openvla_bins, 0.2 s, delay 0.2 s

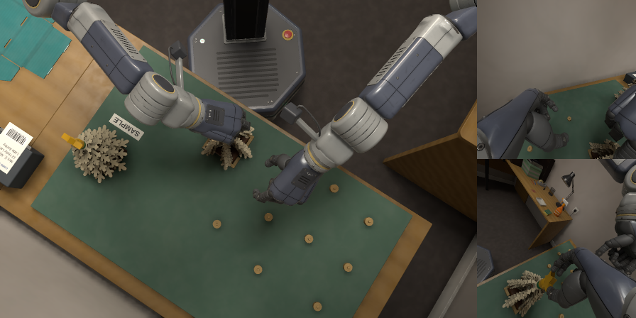R -30 -77 909, -1 13 99, 100 9 0, 28, tips 15 25 124, 24 69 125, 6 69 125, -9 39 65, -21 38 59. L 50 38 848, -41 -2 91, 40 -90 15, 30, tips 15 -16 125, 15 -78 126, 6 -44 74, -10 -40 66, -21 -39 60. Base. Camera 1173, 0 -12 -99

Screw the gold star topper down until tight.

129 128 128 128 118 48 75 128 128 128 128 128 128 128 128 128 128 128 128 128 128 128 128 128 128 128 128 128 81 128 128 128 128 128 128 128 128 128 128 128 128 128 128 128 128 128 128
